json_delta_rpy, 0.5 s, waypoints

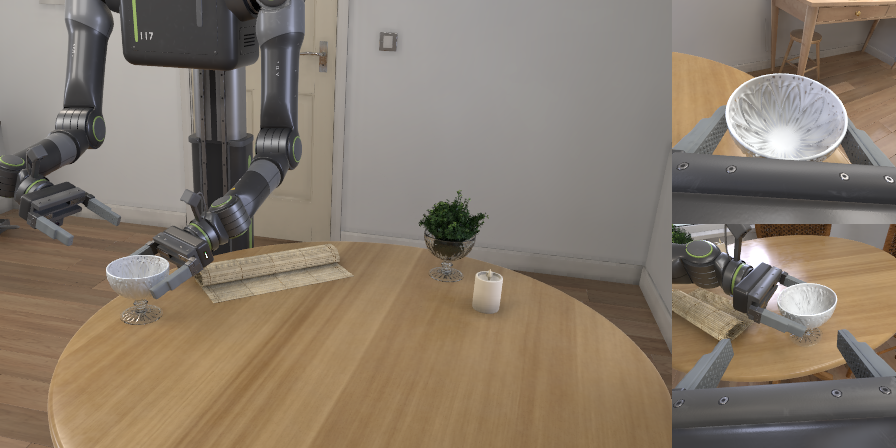R 552 26 128, 17 93 -34, 98 -18 0, 110. L 617 158 70, 81 -47 -34, -50 -87 0, 110. Camera 1533 721 548, -92 -22 -34, -24 97 3

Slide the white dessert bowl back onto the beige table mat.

{"right": {"position": {"x": -0.3, "y": -0.1, "z": 0.1}}, "left": {"position": {"x": 0.9, "y": -0.1, "z": 0.2}, "rotation": {"roll": 0.0, "pitch": 0.0, "yaw": 0.1}, "grip": 0.94}}
